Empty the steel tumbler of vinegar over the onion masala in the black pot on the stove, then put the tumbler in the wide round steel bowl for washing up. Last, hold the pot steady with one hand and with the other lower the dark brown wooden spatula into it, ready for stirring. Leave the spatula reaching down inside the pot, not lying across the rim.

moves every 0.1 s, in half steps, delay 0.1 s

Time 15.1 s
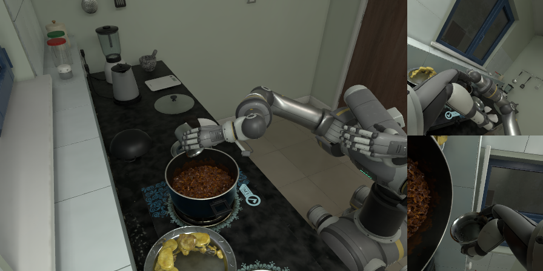C537 R482643429437554556425476439058t513507605i518578606m503577605r489573602l477573591e546640494 L592611398473520594596510525081t513510603i518411604m503411605r489410602l476412586e628668314

Rt499524496i500492500r501497500
Rt499525496
hold
Rt500524497i500492501
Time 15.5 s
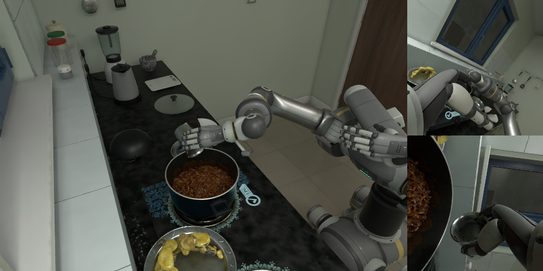C537 R482643429437554556425476439058t513507605i518578605m504577605r490573602l477573591e546640494 L592611398473520594596510525081t513510603i518411604m503411605r489410602l476412586e628668314

Rt499522497i500493501m500489499r500498500
Rt499521498i500494501
Rt500529495i500490501m500487499r500497500
Rt501532494i500488501m500486499
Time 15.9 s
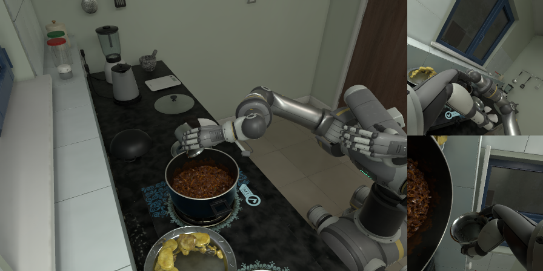C537 R482643429437554556425476439059t513506605i518578605m503577605r490573602l477573591e546640494 L592611398473520594596510525081t513510603i518411604m503411605r489410602l476412586e628668314

Rt501533493i500487500r500496500
hold
Rm500486498
hold
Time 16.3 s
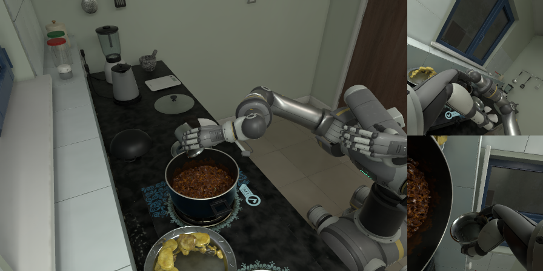C537 R482643429437554556425476439058t513507605i518578605m503577605r489573602l477573591e546640494 L592611398473520594596510525081t513510603i518411604m503411605r489410602l476412586e628668314

Rt500529495i499489501
Rt500525496i499492501m500489499r501497500
Rt500522497i500493501m500490499
Rt499521497i500494500r501498500
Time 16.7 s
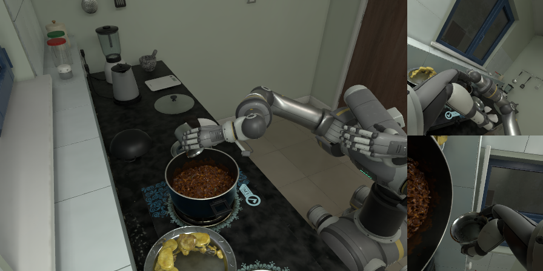C537 R482643429437554556425476439058t513507605i517578605m503577605r490573602l477573591e546640494 L592611398473520594596510525081t513510603i518411604m503411605r489410602l476412586e628668314

Rr500498500
Rm501489499
Rt500527496i500490501m501487499r500497500
hold
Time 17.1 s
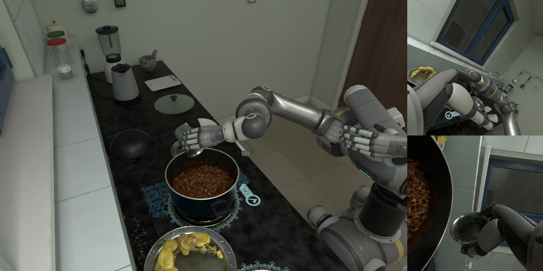C537 R482643429437554556425476439059t513507605i518578605m503577605r489573602l477573591e546640494 L592611398473520594596510525081t513510603i518411604m503411605r489410602l476412586e628668314

hold
Rt500529495i500490501
Rt500531494i500488501m500486499
Rt500532494
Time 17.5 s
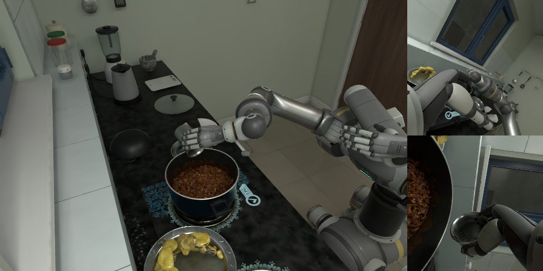C537 R482643429437554556425476439058t513507605i518578605m504577605r490573602l477573591e546640494 L592611398473520594596510525081t513510603i518411604m503411605r489410602l476412586e628668314

hold
R500498500498500500500m500486498r500496500
R500494502492500497500
R498490504483502494500
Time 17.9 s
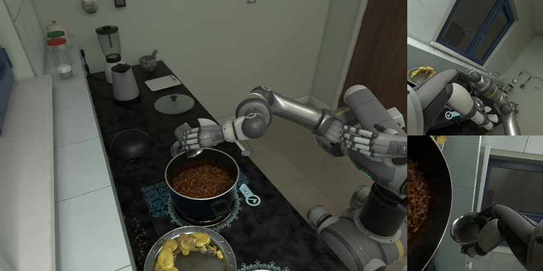C537 R482643429437555555425475439058t513507605i518578606m503577605r489573602l477573591e546640494 L592611398473520594596510525081t513510603i518411604m503411605r489410602l476412586e628668314

R498486504475504492500
R498482504471506489500
R499482506469506487500
R499480508467506487500
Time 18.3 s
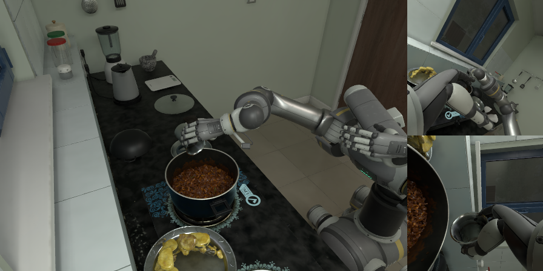C537 R482640429444569546421470447058t513507605i518578606m503577605r489573602l477573591e546641494 L592611398473520594596510525081t513510603i518411604m503411605r489410602l476412586e628668314

R497480510465506487500
R497482514465506487500e503498514
R496486522465506487500e506498524
R495486533465506487500e505508530
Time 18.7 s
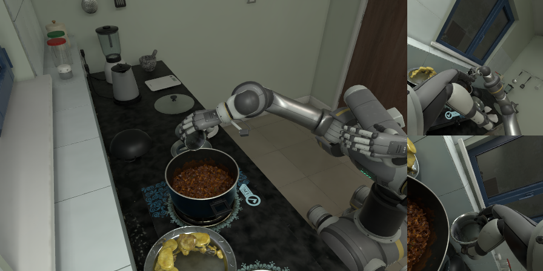C537 R482637431453584528415466459058t513507605i518578606m503577605r489573602l477573591e546641496 L592611398473520594596510525081t513510603i518411604m503411605r489410602l476412586e628668314

R492492547465506487500t501533493i499488500e506518542
R491498557465506487500e509520549
R490498567465506487500
R493498571465506487500t501531494r501497500
